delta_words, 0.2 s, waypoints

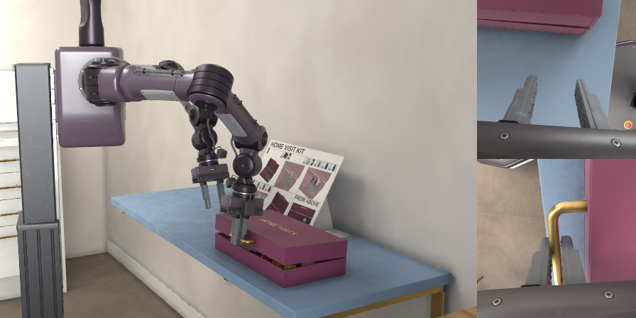R -1 524 1666, -13 99 -8, 85 15 50, 10. L -72 490 1931, 17 94 -29, -87 0 -50, 40. Base. Camera 607, 0 18 98, 100 0 0

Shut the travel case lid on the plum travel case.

R down 8 tipaway 1 cw 1 close 9 L away 1 tipaway 0 B500500500
